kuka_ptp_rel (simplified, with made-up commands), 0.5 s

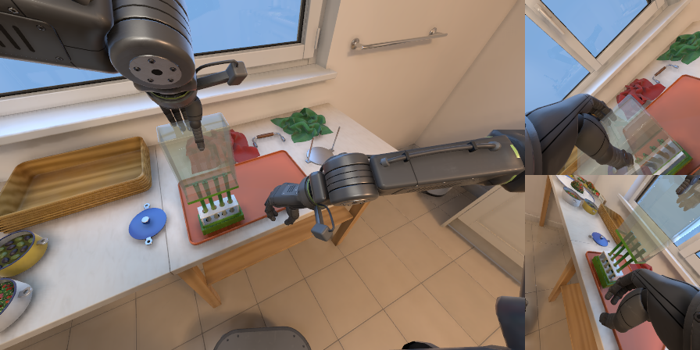R joints 105 51 -109 140 66 -48 43, 364 -58 135, 0 0 -100, 54 84 0, 20, tips 13 23 105, 20 56 105, 6 56 106, -8 34 55, -18 32 50. L joints 153 29 -125 121 98 -73 99, 449 108 320, 3 1 -100, -94 -34 -3, 51, tips 13 -2 105, 18 -66 105, 3 -66 105, -10 -65 102, -23 -72 92. Torso joints 704. Base. Head -3 47. Camera 133 -4 533, 68 -3 -73, -5 -100 0

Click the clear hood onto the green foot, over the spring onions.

R: PTP_REL {A1 -0.07, A2 -0.01, A3 -0.03, A4 0.02, A5 -0.14, A6 0.00, A7 0.07}
L: PTP_REL {A1 -5.76, A2 -5.44, A3 -4.55, A4 7.33, A5 -12.63, A6 3.70, A7 16.07}
L: GRIP(36.2)
